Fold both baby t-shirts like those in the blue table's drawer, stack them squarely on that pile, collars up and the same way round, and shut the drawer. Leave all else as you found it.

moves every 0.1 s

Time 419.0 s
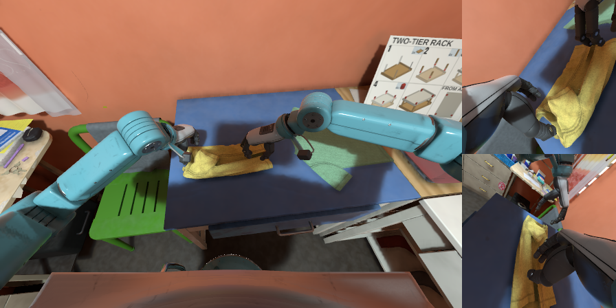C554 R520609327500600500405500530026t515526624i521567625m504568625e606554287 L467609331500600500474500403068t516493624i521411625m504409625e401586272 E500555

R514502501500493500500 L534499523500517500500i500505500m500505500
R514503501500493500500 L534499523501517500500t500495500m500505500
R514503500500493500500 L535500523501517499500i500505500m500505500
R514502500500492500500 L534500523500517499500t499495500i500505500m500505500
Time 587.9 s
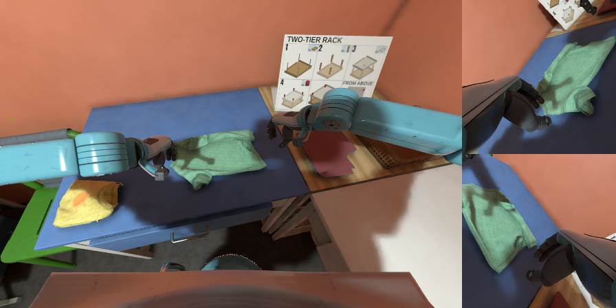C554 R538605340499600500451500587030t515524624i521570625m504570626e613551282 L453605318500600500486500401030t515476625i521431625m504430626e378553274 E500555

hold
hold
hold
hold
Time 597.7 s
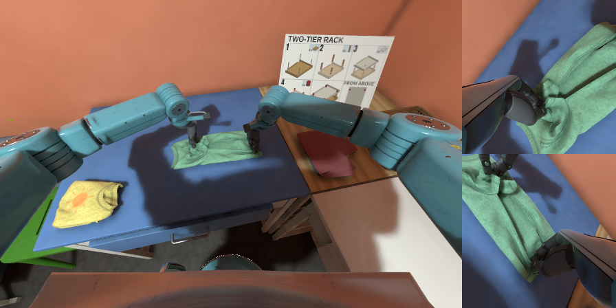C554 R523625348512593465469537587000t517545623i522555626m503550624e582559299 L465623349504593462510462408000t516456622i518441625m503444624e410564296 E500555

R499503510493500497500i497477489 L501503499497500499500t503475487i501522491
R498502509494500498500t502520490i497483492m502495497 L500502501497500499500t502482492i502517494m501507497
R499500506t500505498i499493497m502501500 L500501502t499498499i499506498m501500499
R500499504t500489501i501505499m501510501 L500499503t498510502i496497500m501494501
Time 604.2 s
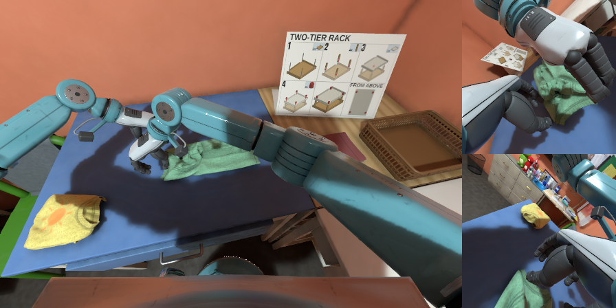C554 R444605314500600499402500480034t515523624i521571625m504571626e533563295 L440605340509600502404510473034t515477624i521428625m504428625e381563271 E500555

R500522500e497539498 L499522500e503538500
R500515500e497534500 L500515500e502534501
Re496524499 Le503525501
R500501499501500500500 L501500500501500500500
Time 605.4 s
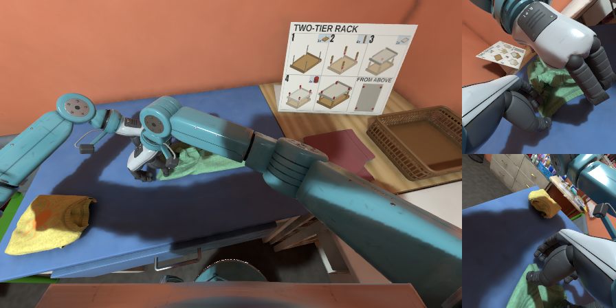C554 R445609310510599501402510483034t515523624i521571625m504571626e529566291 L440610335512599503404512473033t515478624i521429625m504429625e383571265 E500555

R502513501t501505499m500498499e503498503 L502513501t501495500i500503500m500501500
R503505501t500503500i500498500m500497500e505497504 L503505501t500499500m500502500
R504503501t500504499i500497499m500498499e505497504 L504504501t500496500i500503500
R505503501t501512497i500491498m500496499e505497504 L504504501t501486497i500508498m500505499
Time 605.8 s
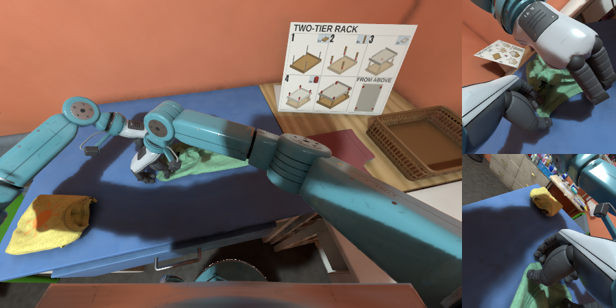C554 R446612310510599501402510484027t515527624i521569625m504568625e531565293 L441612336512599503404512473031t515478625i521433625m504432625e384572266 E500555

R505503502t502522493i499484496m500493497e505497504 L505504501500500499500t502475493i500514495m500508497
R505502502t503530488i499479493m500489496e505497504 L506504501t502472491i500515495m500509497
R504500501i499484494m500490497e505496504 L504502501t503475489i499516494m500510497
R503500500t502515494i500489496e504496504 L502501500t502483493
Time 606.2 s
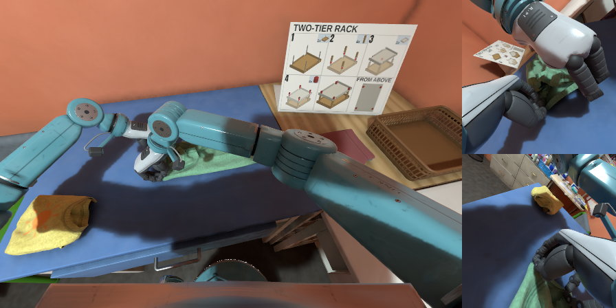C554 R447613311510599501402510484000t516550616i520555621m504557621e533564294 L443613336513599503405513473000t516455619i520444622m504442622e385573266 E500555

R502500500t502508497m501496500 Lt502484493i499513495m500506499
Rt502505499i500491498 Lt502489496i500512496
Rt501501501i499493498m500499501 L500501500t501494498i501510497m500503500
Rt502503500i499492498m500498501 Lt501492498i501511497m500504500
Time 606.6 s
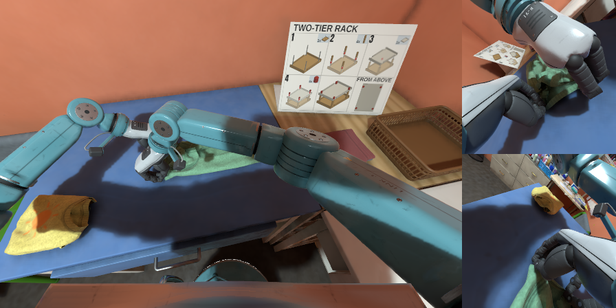C554 R448613311510599501402511484000t515549618i521556623m504555622e534563295 L443613336513599503405513473000t516454619i521445623m504444623e385573266 E500555

Rt503514493i498484493m500494498 Lt502483492i500517493m500507498
Rt503516492i499483493m500493498 Lt503482491i499516493m501508497
Rt504516491i499482492m500493497 Lt503482491i497516493m501508497
Rt504516492 Li495513494
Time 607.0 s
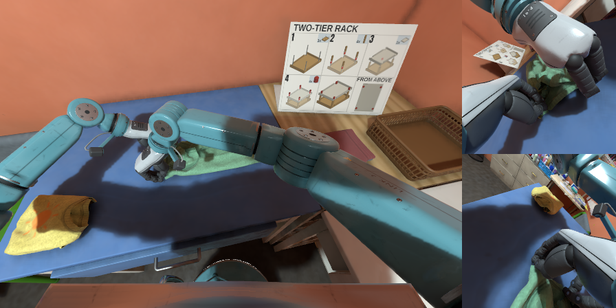C554 R448613311510599501402510484000t514551618i520555624m504553623e534563295 L443613336513599503405513473000t514448618i522451622m505448622e385573266 E500555

Rt504517491i498482492 Li497513493m500506498
R500499500m501493497 L500499500t504484492i496514493m500507498
R503492501500500502500e507494505 L503492501500500502500
R506484501500500504500t504517491i497482491e515488510 L506484502499500504500
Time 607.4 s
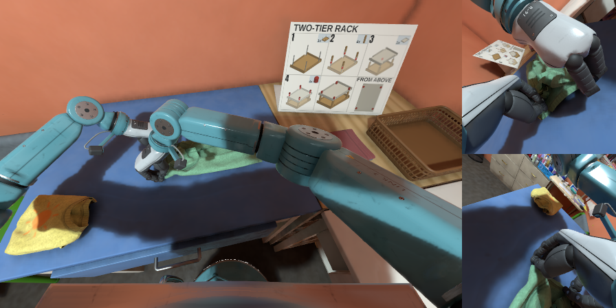C554 R448611311509600501402509484000t515551619i523552624m505553623e535562296 L444611336511599503404511473000t514447618i522452622m504448623e385573267 E500555

R508479501499500505500t504518491m500492497e518485512 L508479503499500504500t505484491i497514493m501508497
R508480501499500504500e517486511 L507480503499500504500
R505487501t504518490e510491507 L505487502i497515492
R502496500499500501500t504519490m501492496e504496502 Lt505483490m501509496
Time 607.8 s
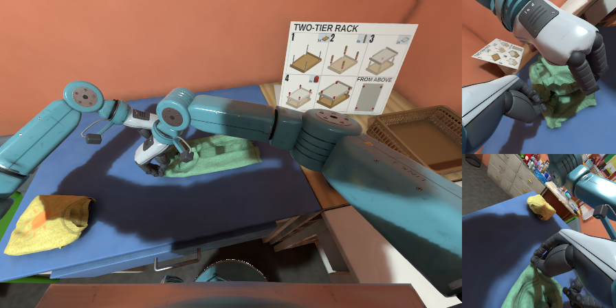C554 R451604311504600501401504484000t515551619i523553624m504552624e541556300 L446604336506600502404506473000t514448619i522452623m504449623e386570271 E500555

Ri496482492
R500500500 Li498515492
Rt500492505i498499501m500498501
Rt500493505i497498501m500498502 Lt504488494i498511495m500507497
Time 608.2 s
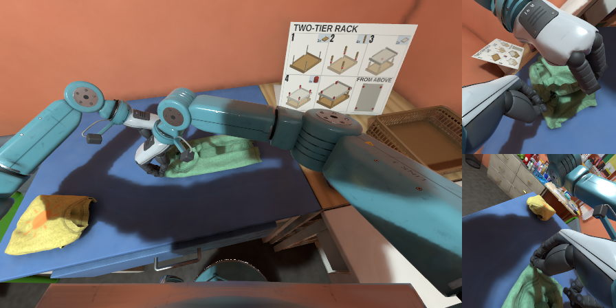C554 R451604311504600500401504484000t515549622i523554626m504552625e541556300 L446605337506600502404507473000t514448619i521453623m505448624e386570271 E500555

Rt500487504i498502501m500505501 L499500500t503492495i500508497m499505498
R498502500500500501500t500486502i499505500m500508500 L498502499t502498498i501503499m499501500
R496505500500500502500t501493501i499499499m500501499e499500500 L496503499500500499500t500508501i502495502m500497501
R496506500t500494500i499504499m500504500 L496504498t499521504i500484504m499489502
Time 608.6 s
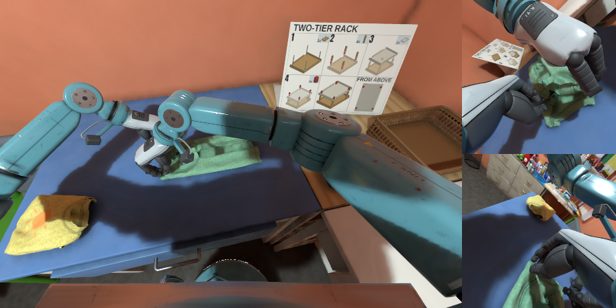C554 R450605311503600500401502484004t515538624i521557626m504557625e541557300 L445605336507600502404507473000t514449618i523452624m503449624e385570270 E500555

R496505501500500502500t500498500i500502499m500501500 L496505498t499517504i500488504m500493503
R496505500499500502500t500492500i500508500m500508500 L496505498500500499500t499520503i501487502m499489502
R496505500499500502500t500497500i500502500m500502500 L495504499t500507501i500496500m500496500
R496505500500500502500t500493500i500506500m500506500 L495504499501500499500t501509501i499493499m501492499
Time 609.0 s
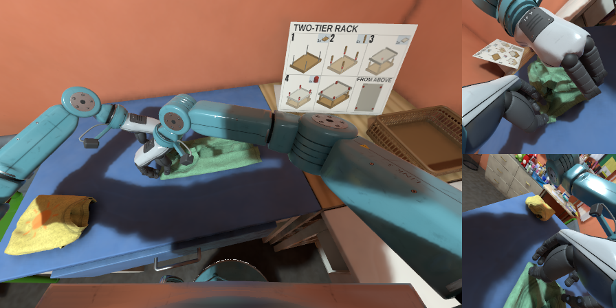C554 R448607311500600499401500484014t515532624i521561625m504562625e540558299 L443607336508600502404508473017t513469622i524437627m503438626e385570268 E500555

R496505501500500502500t500490500i500510500m500510500 L496504499t501511502i499489500m501489500
R498504501500500502500t500488500i500512500m500512500 L498503499t501510501i499490499m501490500
hold
R500500500 Li499498499
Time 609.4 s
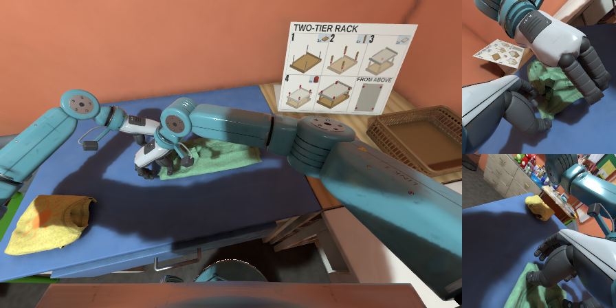C554 R447609311497600499401497484037t515521624i521573625m504573625e540559298 L442608335509600502404509473038t514480623i522426626m504426626e384571267 E500555

hold
Lt501500501i499500500
hold
R500502500500500498500 L500502500
R499505501501500495500 L500506500
R499509501501500495500 L500511500
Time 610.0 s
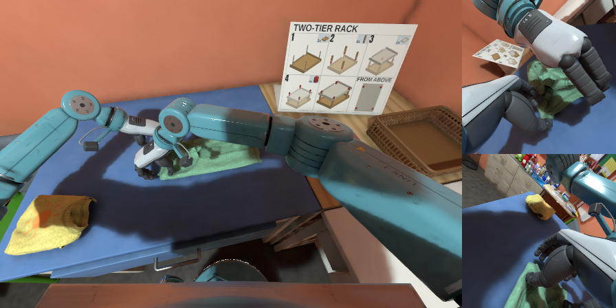C554 R447609311500600500401500484039t515520624i521574625m504574625e538559298 L442609335509600503404509473039t515480624i521426626m504426626e384571267 E500555

R499512500 L500514500
R501511500t501503500i500499500m500499500 L500512500t500497500i500503500m500501500
R502506500t501507499i500497499m500498499 L501506500t501493499i500505499m500503499
R503504501t501501500i500499500m500499500 L502505500t501487498i500509498m500505499
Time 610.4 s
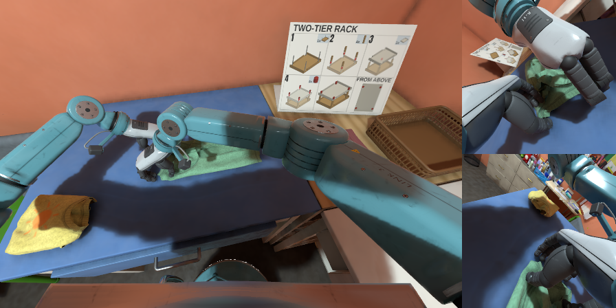C554 R447613312503600500401503484036t514521624i521572625m504573625e537560298 L442612336508600503404509473037t515480624i521429625m504427625e385572267 E500555

R503504501t501508499i500496500m500498500 L504505501t502479495i499512497m500507498
R503503501t502518496i500490498m500495499 L505505501t502476494i499512497m500507498
R504503501t503530491i499482495m500490497 L504503501t502481494i500510497m500507498
R503503500t504532488i499481494m500489496 L502502500t500491498i500507499m500505500
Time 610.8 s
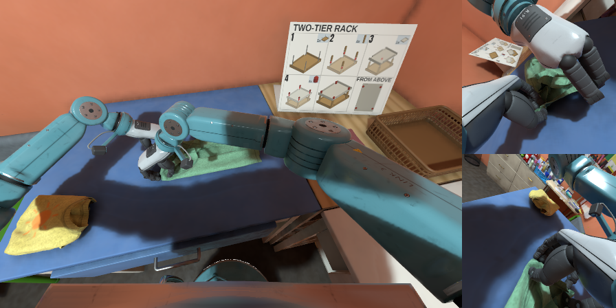C554 R448613312503600500401503484013t516536621i521561623m504567624e538560298 L444613336509600503404509473005t517458619i521441622m504436623e385573267 E500555

R502502500t502520492i500488496m500491498 L502502500t500498501i500504500
R502501500t501511496i500492498 L502502500
R502501500t501507498i500493499m500498501 L502502501t499500500i500502500m500502500
R503501501t501506499m500498501 L503503501t499501501i500501501m500502501
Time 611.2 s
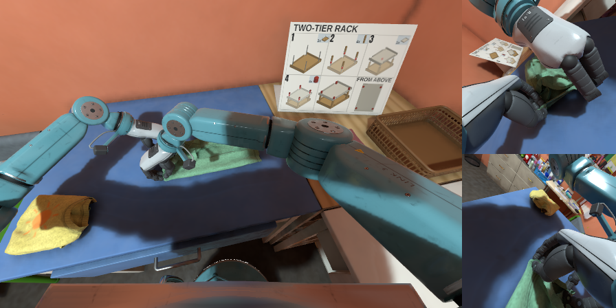C554 R449613312503600500401503484000t516544619i521559623m504560623e540560298 L445613336509600503404509473003t516459621i521443623m504438623e386573268 E500555

R504501501t500502500i500494499 L503503501t499503501i500499501m500501501
R504501501t500501500i500495499 L503503500t500500501i500499501m500501501
R504502501t500498501i500497499m500499500 L503503500t500500501
Rt499497502i500499500m500500501 L503503500t500501501i500497501m500499501
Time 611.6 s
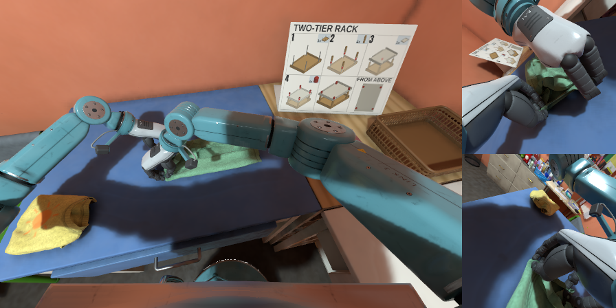C554 R450613312502600500401502484001t516543621i521559624m504560624e541561298 L446613337509600503404509473004t516462623i521445623m504441623e387573268 E500555

R503502501t499495502 Lt500502501
R502502501t499494503i500501501m500501501 L502503500i500497502
Rt499494502 Lt500502501i500497502
Rt500503499i499495499m500497499 Lt500494498i500502500m500501500
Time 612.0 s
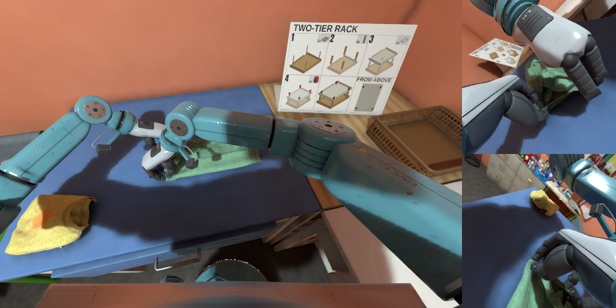C554 R451613312502600500401502484004t516541622i521560625m504561625e541561298 L446613337509600503404509473006t516464623i520444624m504441624e387573269 E500555

Rt502514494i499487495m500493497 L501504500t502482493i500509496m500506498
Rt503524488i499480492m500489496 Lt503471486i499516492m500509496
Rt503524488i499481492m500490496 Lt503473487i499516493m501509497
Rt503524488 Lt504474487i500517492
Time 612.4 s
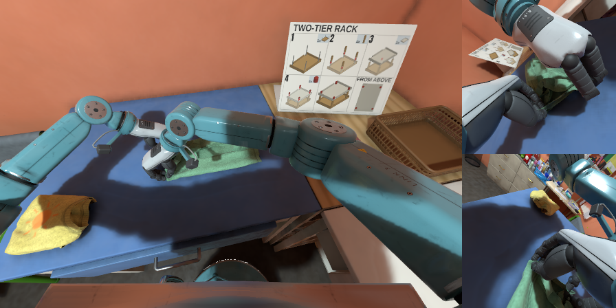C554 R451613312502600500401502484000t516543621i522557624m504558624e541561299 L447613337509600503404509473000t514459622i519445623m504445622e387574269 E500555

Rt503525487i498480491m501490496 Lt505474487
Lt505473486i501518492m500507497
Rt504525487
R502498501i503479491 L500500500499500501500i500519492
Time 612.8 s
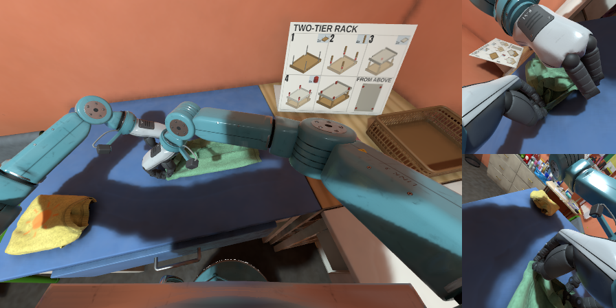C554 R451613312502600500401502483000t514544622i516558624m504556624e541561298 L447613337509600503404510473000t516458622i522446624m504446623e387574269 E500555

R503491501500500500500t506526487 L501492500499500502500m500508497
R503484501500500501500i501478490m501490495 L502485501499500503500t504473486
R503480501500500502500e507488506 L503481502499500503500t505472486i500519491
R502485500e506487506 L502485501499500502500m501508497
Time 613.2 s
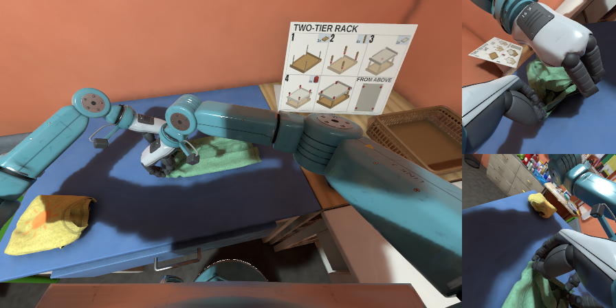C554 R452607312501600500401501484000t514545622i519558625m504556624e543558300 L447608337506600501404506473000t514459622i519446624m504447623e387571271 E500555

R501493500499500501500i501478490e503492503 L501492501
Lt506471485i501520490
hold
Rt505526486m500490495 Li500521490
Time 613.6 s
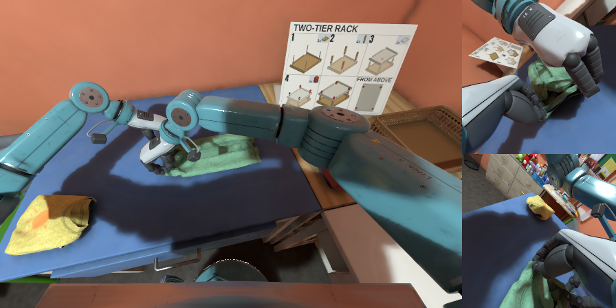C554 R452605312500600499401500484000t514545622i519558625m505556624e544556301 L447606337505600501404505473000t514458622i519446624m504447624e387571272 E500555

Li500521490
hold
Lt504471485m500509495
hold
hold
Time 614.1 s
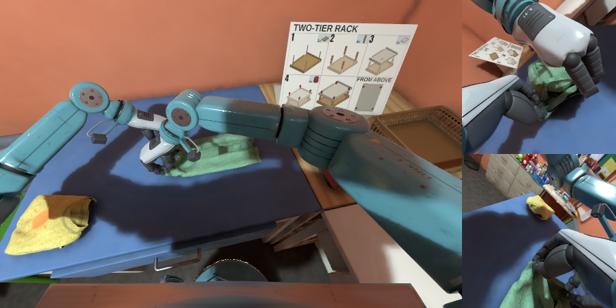C554 R452605312500600499401500484000t514545622i519558625m504556624e544556301 L447606337505600501404505473000t515458623i521447625m503447624e387571272 E500555

hold
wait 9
R503492500500499501500 L503492501500499501500
R506484501500499502500e510490505 L505484502499499502500
R508480502500499502500e512483507 L507480502499499502500
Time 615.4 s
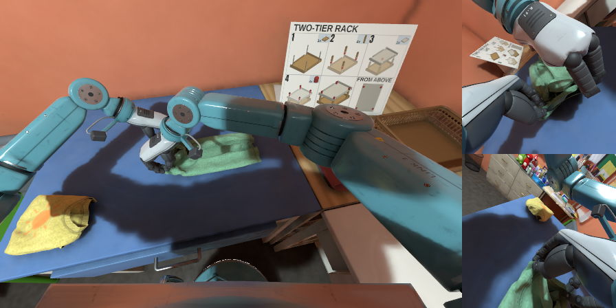C554 R453602312499600500402499483000t514545622i519558625m504556624e546554301 L448603337504600501404504472000t515457623i521447625m503447624e388569273 E500555

R509481501499499502500e513487505 L508480503499499502500
R515480503499499503500e520491504 L514479504499499503500
R522478504499499505500e527494504 L522478505499500504500
R526478506499500505500 L526478505499500504500
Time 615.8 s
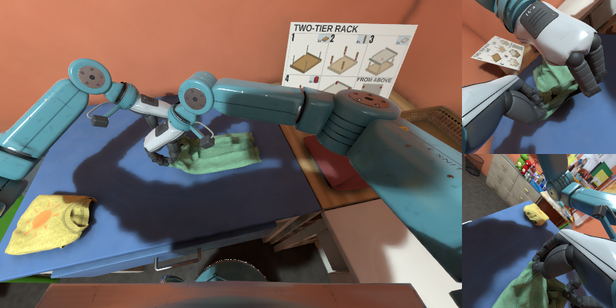C554 R459594314494600499402494481000t514545622i519558625m504556624e554550304 L454594339499600499404499471000t515457623i521447625m503447624e392566280 E500555

R527479506498500505500 L527478506499500503500
R530482506498500504500 L530482507499500503500
R534486507499500504500 L535486507499500503500
R537489508499500505500 L537489508499500504500
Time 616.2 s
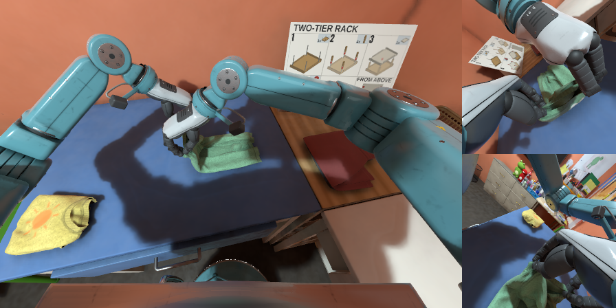C554 R471586316488599498402487482000t514545622i519558625m504556624e568549303 L466586341495600498404494471000t515457623i521447625m503447624e401563289 E500555

R537490508499500505500 L537490508500500504500
R538495508499500505500 L537495508499500504500
R538501508498500505500 L538501508499500504500
R538505508498500505500 L538504509499500504500
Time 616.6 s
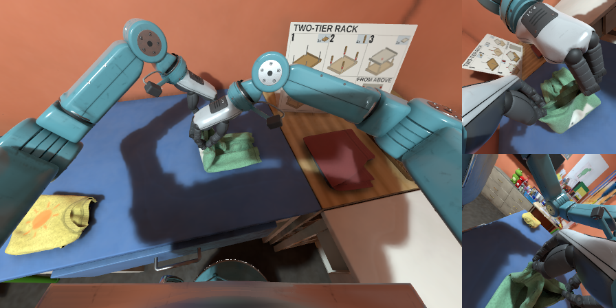C554 R485584319481598497404480482000t514545622i519558625m504556624e583553299 L480584344489599496405489472000t515457623i521447625m503447624e415560298 E500555

R538506508498500506500 L538505508499500504500
R535510507499500506500 L534509507499500504500
R531515506499500506500 L531514507499500504500t505471485
R529517506499500505500 L529517507499500504500
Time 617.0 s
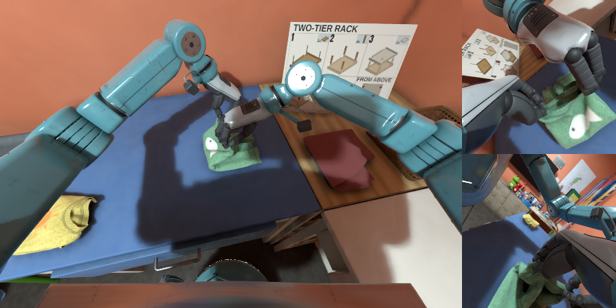C554 R500587322472596495406472483000t514545622i519558625m504556624e595559292 L494587347483598494406482472000t515457623i521447625m503447624e430557302 E500555

R528518506498500505500 L528518506500500505500i498521490
R523518505499500505500 L523518504500500504500m502509496
R518520504499500504500 L517519504500500503500
R514520503499500503500 L514519504
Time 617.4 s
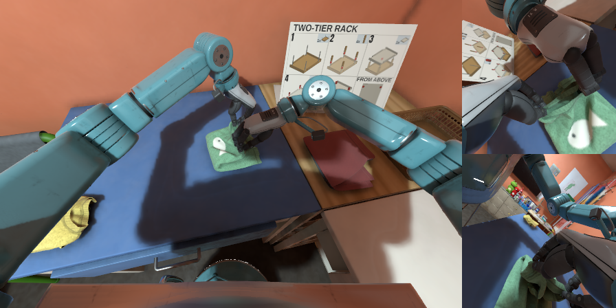C554 R510594324465593493408464483000t514545622i519558625m504556624e600565286 L505595349477597493407476472000t515457623i521447625m504447624e441557303 E500555

R513520503499500503500 L513519503500500502500i498522489m500510495
R510517502 L510517502
R507514501500500501500 L506515501500500501500
R504513501500500501500e502503497 L504513501500500501500t504470484e506499500
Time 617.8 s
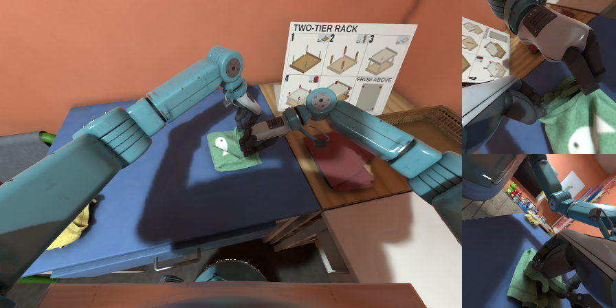C554 R515602325461592492410461483000t514545622i519558625m504556624e601569283 L509603350474596493408473472000t515457623i522447625m504447624e447558302 E500555

R504512501 L504512501e506498501
R503508500 L503507501e504499501
L501503500500500500500
hold
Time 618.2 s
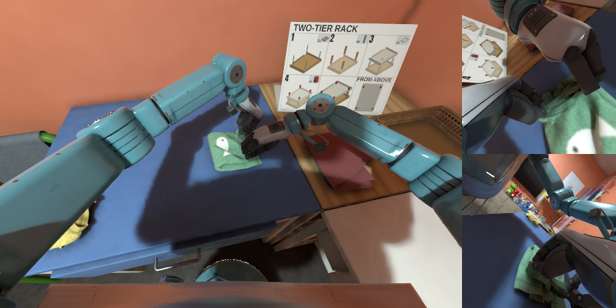C554 R516605325461592492410460483000t514545622i519558625m504556624e602569282 L511606350473596492408472473000t515457623i522447625m504447624e448558302 E500555

hold
hold
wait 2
R502505497 L503505501499500502500
R504508495t505525487 L506508502498500503500i497521489e515493500
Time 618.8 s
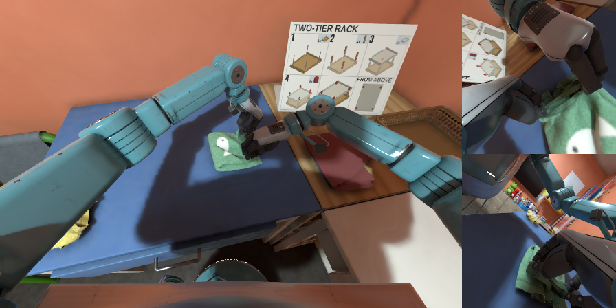C554 R516607324461592492410460483000t514545622i519558625m504556624e602569282 L511607350472596491408471473000t515457623i522447625m504447624e450557302 E500555

R505507496500500499500t504518492i501483493m501493497 L506506502499500502500t503478490i498515493m501506497e511492501
R504502499500500497500t502502499i502494498m501499499 L504502502501500500500t501494498i498505498m500500499e503495501
R503500500501500496500t501489502i502503500m500505500 L503500501501500498500t499509501i499493500m500492501e499497501
R504499500501500496500t500489502i500502500m500503500 L504499501501500497500t499506501i498496500m500496501e498497501
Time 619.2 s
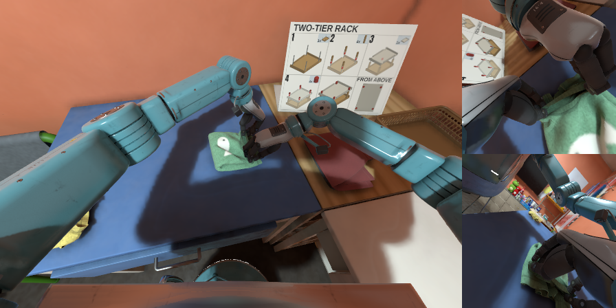C554 R518608324465593493408464483004t515539623i521558625m504559624e603569281 L513608351472596492408471473002t515461623i521444625m504443625e452555302 E500555

R504499500501500496500t500484502i500509500m500509501 L504499501t500512501i499491500m500491501e498498501
R503499501501500496500t500493502i500504501m500503501 L504500501500500498500t500506501i500496500m500497500e499498500
R503500501500500496500t500492500i500507500m500507500 L504500501500500497500t500508500i500493500m500493500e498498501
R504499501501500495500i500505500m500505500 L504499501501500497500t500507500i500493500m500493500e497498501
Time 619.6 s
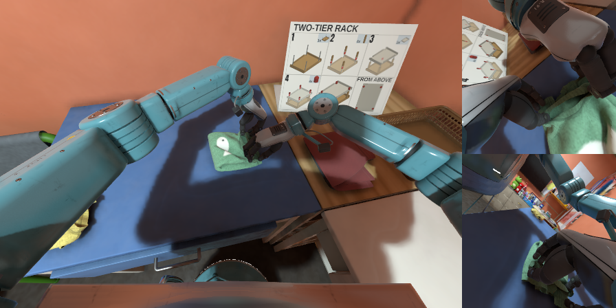C554 R520607324470595494406469483023t515528624i521566625m504566625e604567282 L515608351476597492407475473019t515470624i521436625m504436625e452554302 E500555

R507499501501500493500 L506500501502499495500e495499501
R510499501502500491500t500498500 L510500502502498493500e495501500
R512500502502501490500 L511500503502498492500e496502500
R512500502502501490500 L511500502502499493500e496502500
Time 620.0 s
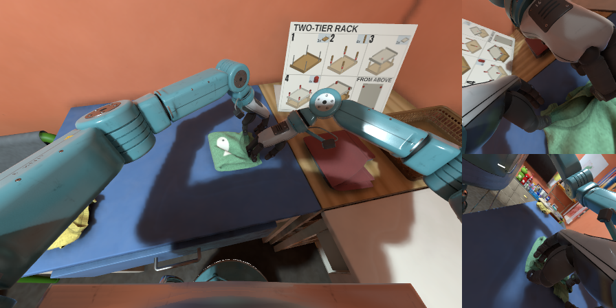C554 R524607325482598497403482483029t515525624i521569625m504569625e605563283 L519608352485599495406484470028t515475624i521432625m504431625e450554303 E500555

R512499503502501490500 L511500502503499493500e495502500
R511497501501501490500 L510497502503498492500e493501500
R509485497501504494500 L504485500502497493500
R506471493501507497500 L498471497502497495500
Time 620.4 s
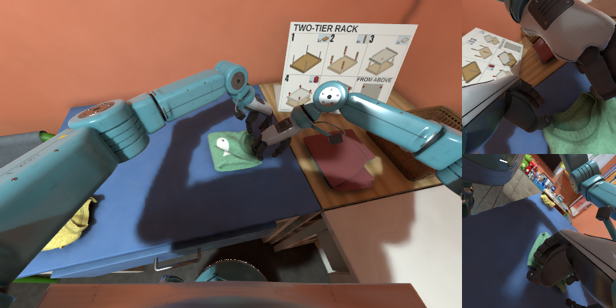C554 R529604324493600499401493487029t515525624i521569625m504569625e607559283 L522604353495600498406494467028t515475624i521432625m504431625e447554303 E500555

R505464491500509499500 L495463496502497495500
R505465491499509500500 L494465496502497495500
R503478494499506501500 L496478498
R501491498
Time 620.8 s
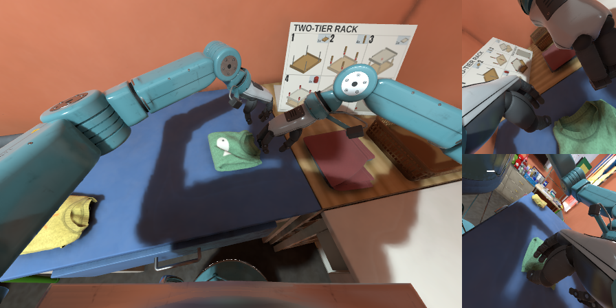C554 R531592322493600500400493497029t515525624i521569625m504569625e612553281 L521593352500600500407500463028t515475624i521432625m504431625e439551304 E500555

L500499499499500500500
R500500501500500500500 L500500500
R500500500
B498501500
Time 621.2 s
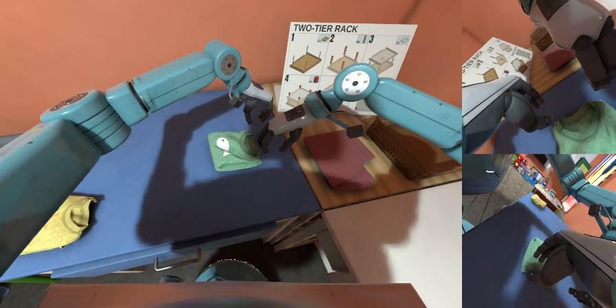C554 R531592322493600500400493497029t515525624i521569625m504569625e612553281 L521592352500600500407500463028t515475624i521432625m504431625e439550304 E500555

B494505500
B487511500
B480518500
B473523500
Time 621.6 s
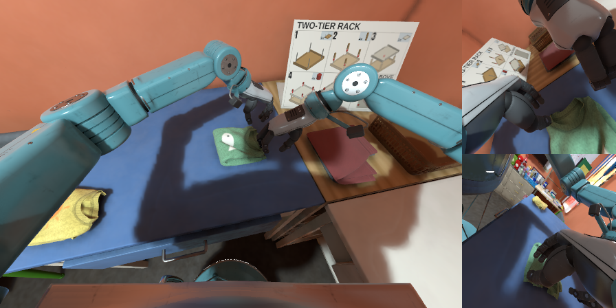C554 R531592322493600499400493497029t515525624i521569625m504569625e612553280 L521593351500600499407499463028t515475624i521432625m504431625e439550304 E500555

B467528500
B462532500
B458536500
B454539500
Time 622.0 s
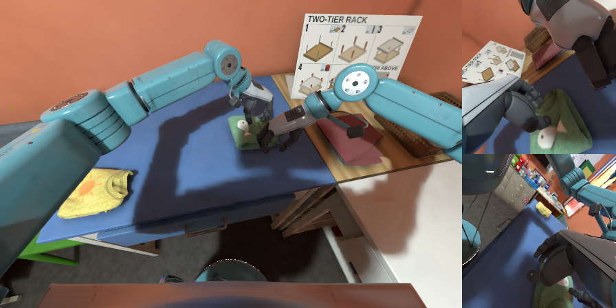C554 R531592322493600499400493497029t515525624i521569625m504569625e614553283 L521593352500600499407500463028t515475624i521432625m504431625e441550307 E500555

B451542501
B449544501
B447545500
B447545500
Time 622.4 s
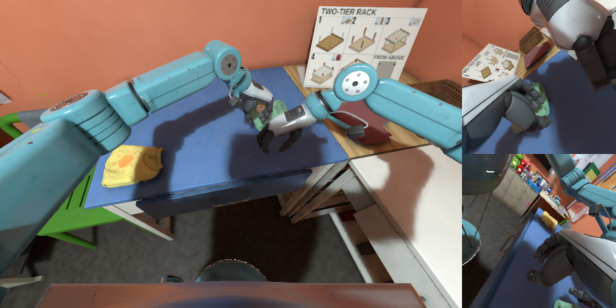C554 R531592322493600499400493497029t515525624i521569625m504569625e615553284 L521593352500600500407500463028t515475624i521432625m504431625e442550307 E500555

B448545500
B449544500
B451541500
B455538500
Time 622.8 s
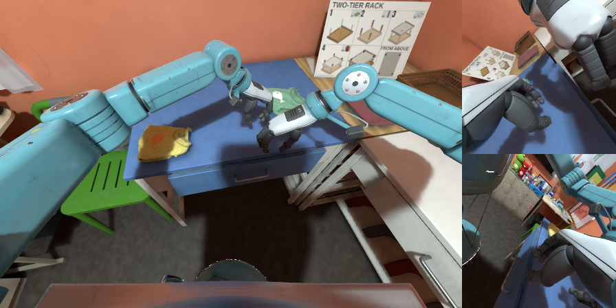C554 R531592322493600499400493497029t515525624i521569625m504569625e612553281 L521592352500600500407500463028t515475624i521432625m504431625e439550304 E500555

B459535500
B464531500
B469527501
B475522500
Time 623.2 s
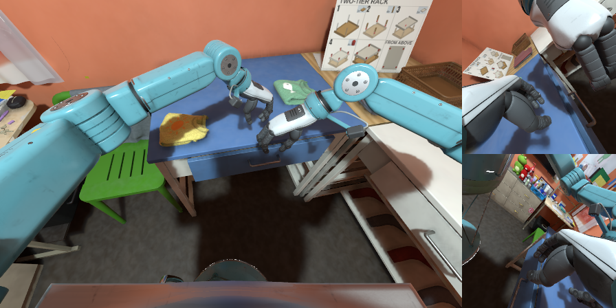C554 R531592322493600500400493497029t515525624i521569625m504569625e614553282 L521592352500600500407500463028t515475624i521432625m504431625e440550306 E500555

B482516500
B488510500
hold
hold
